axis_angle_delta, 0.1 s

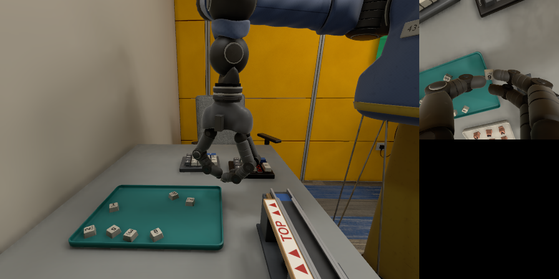R 711 -57 68, 2 0 -100, -71 70 -1, 7, tips 0 -17 158, 15 16 161, -15 9 158. Base. Camera 881 320 286, -32 -90 -29, -94 34 -1

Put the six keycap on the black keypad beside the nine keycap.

position: -4.1 -4.0 -0.2; rotation: 0.00 0.04 -1.00 21.0; gripper: 0.0; thumb: 0.0 0.4 -0.2; index: 0.0 -0.7 -0.4; middle: 0.0 0.1 0.0
base: 0.0 0.0 0.0
